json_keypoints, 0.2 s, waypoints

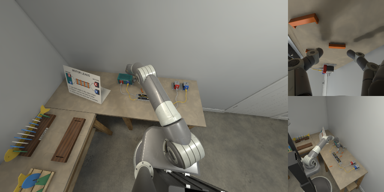R 695 233 845, 16 -55 -82, 97 25 2, 64, tips 0 -47 175, 30 126 156, 0 40 178, -30 126 156. Base. Camera 7 168 1693, 52 8 -85, 15 -99 0
{"arm": {"points": [676.2, 298.6, 943.7, 654.3, 222.2, 844.5, 735.6, 242.8, 846.1], "thumb": [0.0, -47.0, 175.4], "index": [30.3, 126.0, 155.5], "middle": [0.0, 40.2, 177.8], "ring": [-30.3, 125.9, 155.9]}, "base": [0.0, 0.0, 0.000]}

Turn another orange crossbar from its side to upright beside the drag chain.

{"arm": {"points": [640.6, 284.2, 965.2, 616.8, 241.0, 848.0, 693.8, 275.2, 850.0], "thumb": [0.0, -47.6, 175.5], "index": [30.3, 126.1, 155.5], "middle": [0.0, 40.5, 177.8], "ring": [-30.3, 127.7, 154.2]}, "base": [0.3, 0.0, -0.001]}
